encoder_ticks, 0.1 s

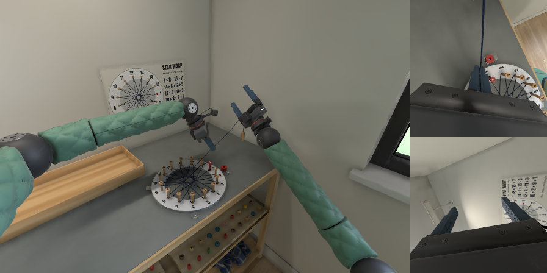R joints 37 30 -21 100 20 5 -65, 937 -234 303, 70 41 59, 51 29 -81, 100. L joints 87 20 -87 79 104 -67 141, 885 -116 98, -4 -49 -87, -100 7 0, 1. Torso joints 558. Base. Head -6 28. Camera 156 -11 545, 88 -9 -47, -10 -100 0
2468,2389,1804,3189,2279,2105,1304,100,3033,2280,1061,2950,3232,1284,3657,1,558,0,0,2048,1984,2361

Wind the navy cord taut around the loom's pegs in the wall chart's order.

2457,2427,1761,3167,2302,2178,1319,100,3007,2278,1048,2951,3212,1310,3653,0,562,0,0,2048,1983,2361
